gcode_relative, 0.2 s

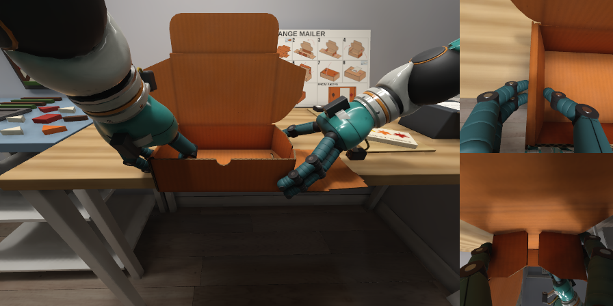R 457 -95 823, 5 79 -61, -100 3 -5, 126, tips 0 -77 145, 12 73 147, -12 73 146. L 437 109 827, 50 -2 -87, -1 -100 1, 19, tips 0 19 145, 12 -18 147, -12 -18 147. Base. Head 0 32. Camera 193 0 999, 85 0 -53, 0 -100 0

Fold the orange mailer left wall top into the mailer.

T1 G91 G1 X0.0 Y0.0 Z0.0 A0.0 B0.0 C0.0 S119.2
T1 M100 (thumb) 0.0 -4.0 -1.5
T1 M100 (index) 0.0 4.0 -1.5
T1 M100 (middle) 0.0 1.5 -0.5
T2 G91 G1 X-2.0 Y3.5 Z-0.2 A-0.5 B-0.1 C0.0 S14.5
T2 M100 (thumb) 0.0 -1.9 -0.9
T2 M100 (index) 0.0 1.0 -0.8
T2 M100 (middle) 0.0 1.3 -0.8
